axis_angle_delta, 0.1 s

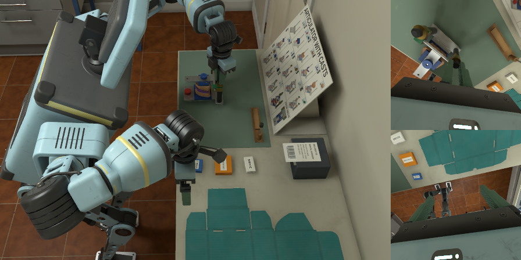R 375 -328 278, 0 0 -100, 0 -100 0, 110. L 498 194 128, 0 0 -100, 51 -86 0, 14. Base. Camera 397 -911 1206, 0 63 -78, 100 -2 -1

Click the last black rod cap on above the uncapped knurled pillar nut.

left position: 0.0 0.0 -0.4; gripper: 0.9
base: 0.0 0.0 0.0
